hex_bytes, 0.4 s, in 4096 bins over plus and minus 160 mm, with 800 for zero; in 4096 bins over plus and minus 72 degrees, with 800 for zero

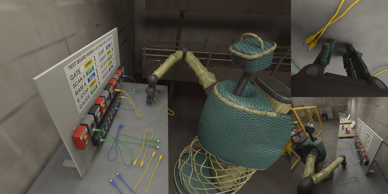R 61 804 1059, -6 100 2, -40 0 -92, 34. Base. Camera 831, 1 58 81, 100 -2 0

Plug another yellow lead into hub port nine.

7DF79E6AD800800800B24800800800
